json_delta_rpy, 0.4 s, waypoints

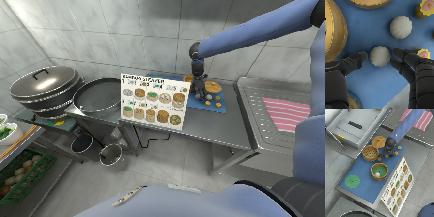R 770 -326 34, 5 -26 -97, -91 -42 7, 54, tips 0 -39 177, 15 38 178, -15 38 178. Base. Camera 135 -10 618, 66 -3 -75, -5 -100 0

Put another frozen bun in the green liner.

{"arm": {"position": {"x": -0.6, "y": 0.2, "z": -1.3}, "rotation": {"roll": -0.1, "pitch": 0.3, "yaw": 0.1}, "grip": 0.20, "thumb": {"thumb_x": 0.0, "thumb_y": 7.2, "thumb_z": 0.3}, "index": {"index_x": 0.0, "index_y": -8.3, "index_z": 0.0}, "middle": {"middle_x": 0.0, "middle_y": -8.3, "middle_z": 0.0}}, "base": {"forward": 0.0, "left": 0.1, "turn_left": 0.0}}
